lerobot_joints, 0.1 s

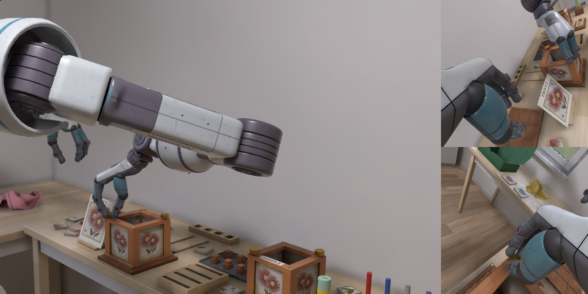R joints 72 47 -86 118 90 -52 -38, 455 -11 151, -1 4 -100, -17 98 5, 10, tips 22 43 152, 34 69 153, 9 79 155. L joints 118 71 -127 114 122 -30 -47, 568 255 266, 8 -16 -98, -41 89 -17, 36, tips 22 -30 153, 34 -87 155, 9 -86 154. Torso joints 562. Base. Camera -804 -1088 652, 86 48 -18, 49 -87 2
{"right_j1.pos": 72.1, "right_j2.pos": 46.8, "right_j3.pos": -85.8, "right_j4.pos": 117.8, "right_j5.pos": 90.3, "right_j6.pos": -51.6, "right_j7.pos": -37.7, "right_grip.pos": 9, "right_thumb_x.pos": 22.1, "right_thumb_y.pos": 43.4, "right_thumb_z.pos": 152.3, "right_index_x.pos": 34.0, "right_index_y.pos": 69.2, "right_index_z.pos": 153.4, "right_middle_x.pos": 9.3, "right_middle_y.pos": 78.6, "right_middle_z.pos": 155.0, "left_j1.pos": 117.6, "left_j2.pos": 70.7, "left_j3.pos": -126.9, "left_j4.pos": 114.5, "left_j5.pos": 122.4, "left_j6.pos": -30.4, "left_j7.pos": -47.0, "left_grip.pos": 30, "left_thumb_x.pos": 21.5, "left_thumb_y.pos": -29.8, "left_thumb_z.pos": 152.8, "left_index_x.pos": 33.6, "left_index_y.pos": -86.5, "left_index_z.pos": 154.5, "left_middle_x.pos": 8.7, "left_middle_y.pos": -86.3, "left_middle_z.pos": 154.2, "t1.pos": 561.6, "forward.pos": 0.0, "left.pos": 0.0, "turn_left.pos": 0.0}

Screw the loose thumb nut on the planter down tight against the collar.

{"right_j1.pos": 71.0, "right_j2.pos": 48.6, "right_j3.pos": -85.7, "right_j4.pos": 120.8, "right_j5.pos": 81.1, "right_j6.pos": -47.7, "right_j7.pos": -23.9, "right_grip.pos": 0, "right_thumb_x.pos": 25.2, "right_thumb_y.pos": 69.0, "right_thumb_z.pos": 142.4, "right_index_x.pos": 31.4, "right_index_y.pos": 61.1, "right_index_z.pos": 150.3, "right_middle_x.pos": 8.0, "right_middle_y.pos": 60.2, "right_middle_z.pos": 147.4, "left_j1.pos": 117.5, "left_j2.pos": 70.6, "left_j3.pos": -126.9, "left_j4.pos": 114.3, "left_j5.pos": 122.4, "left_j6.pos": -30.4, "left_j7.pos": -47.0, "left_grip.pos": 31, "left_thumb_x.pos": 21.7, "left_thumb_y.pos": -29.9, "left_thumb_z.pos": 153.0, "left_index_x.pos": 33.6, "left_index_y.pos": -85.9, "left_index_z.pos": 154.6, "left_middle_x.pos": 8.7, "left_middle_y.pos": -86.5, "left_middle_z.pos": 154.3, "t1.pos": 561.7, "forward.pos": 0.1, "left.pos": 0.0, "turn_left.pos": 0.0}
